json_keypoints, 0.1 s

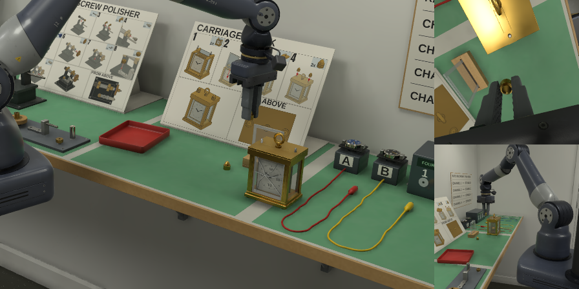R 561 -252 169, -2 0 -100, -100 -10 2, 16. Camera -561 -1279 697, 66 66 -37, 72 -69 6
{"arm": {"points": [563.5, -251.7, 289.0, 578.7, -250.3, 168.7, 543.2, -253.7, 169.4]}}

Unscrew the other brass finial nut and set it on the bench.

{"arm": {"points": [569.8, -228.2, 284.3, 577.7, -230.7, 164.1, 558.5, -225.2, 164.4]}}
